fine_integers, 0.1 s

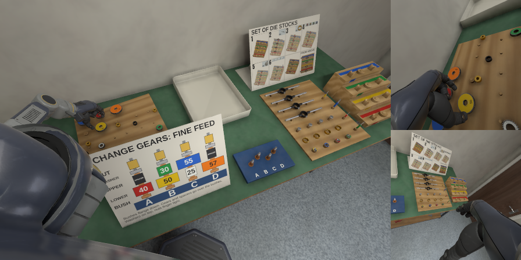R 432 -400 451, 0 0 -100, 100 0 0, 96, tips 15 -12 123, 21 106 124, 4 106 125, -13 107 122, -28 104 102. L 389 631 66, 0 0 -100, -100 -1 0, 35, tips 15 -13 125, 15 -82 126, 6 -43 74, -10 -40 66, -22 -39 60. Base. Head 24 56. Camera 98 29 739, 52 23 -83, 40 -92 0
43188,-40021,45120,-22217,-22185,13,9600,1494,-1204,12306,2111,10565,12424,395,10633,12533,-1255,10668,12163,-2814,10436,10223,38934,63058,6586,22361,-22055,24,3463,1499,-1275,12490,1537,-8152,12578,649,-4324,7412,-1015,-4007,6579,-2158,-3869,5960,0,0,0,4112,9704

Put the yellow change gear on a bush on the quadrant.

43184,-40006,45126,-22215,-22182,24,9600,1492,-1200,12307,2112,10562,12425,393,10631,12533,-1256,10666,12164,-2815,10434,10224,38945,63058,6273,22361,-22062,22,3967,1504,-878,12475,1542,-8474,12564,571,-4300,7407,-1027,-4086,6487,-2186,-3946,5897,0,-4,-4,4105,9700
